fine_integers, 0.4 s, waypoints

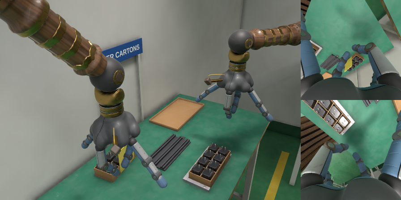R 376 -118 184, 0 1 -100, 31 -95 0, 26, tips 0 -23 179, 145 0 158, 0 22 179, -142 0 161. L 369 399 199, 0 -2 -100, -30 95 -2, 16, tips 0 18 179, 146 0 158, 0 -17 179, -146 0 157. Camera -131 642 682, 73 -52 -45, -60 -80 -4
37630,-11794,18400,-30974,-4972,-82,2582,0,-2293,17916,14516,2,15794,-39,2250,17894,-14199,2,16116,36943,39887,19907,4721,-31045,271,1591,0,1810,17866,14586,0,15762,-7,-1741,17913,-14581,1,15737

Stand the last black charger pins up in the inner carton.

37204,-18285,18988,-31047,-4839,-11,2594,0,-2269,17821,14572,2,15745,-39,2207,17843,-14642,2,15692,36986,39922,19907,4943,-31019,161,1632,0,1860,17840,14531,0,15771,-7,-1796,17828,-14522,1,15808
